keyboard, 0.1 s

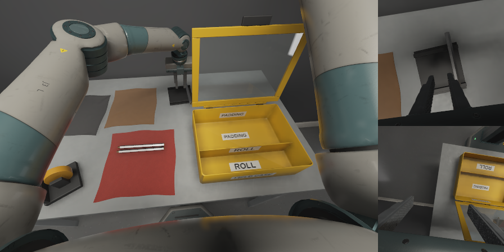R 525 138 406, 0 100 0, -100 0 -10, 128. L -46 523 642, -3 98 17, 99 1 10, 31. Base. Head -6 54. Camera 1459, 0 82 58, 100 0 0

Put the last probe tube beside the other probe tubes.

L> d2 w2
